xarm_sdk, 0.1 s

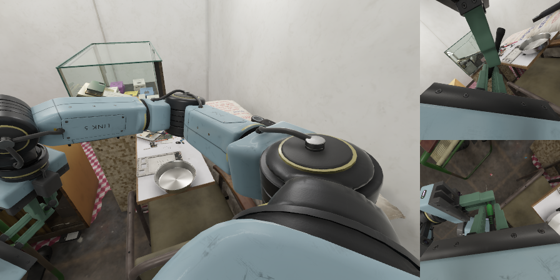R 469 -137 906, 24 7 -97, 26 -97 -1, 20. L 492 -133 881, 27 -96 0, -63 -17 -76, 10. Camera 59 -80 1236, 36 -74 -57, -90 -44 0
right.set_servo_cartesian([468.9, -137.1, 906.5, -179.6, -14.7, 15.0])
right.set_gripper_position(154)
left.set_servo_cartesian([492.3, -132.9, 880.9, -90.3, -40.7, -164.4])
left.set_gripper_position(74)

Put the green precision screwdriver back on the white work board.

right.set_servo_cartesian([468.8, -137.1, 906.1, -179.6, -14.7, 15.0])
left.set_servo_cartesian([496.3, -132.1, 881.9, -90.4, -31.6, -164.3])
left.set_gripper_position(3)
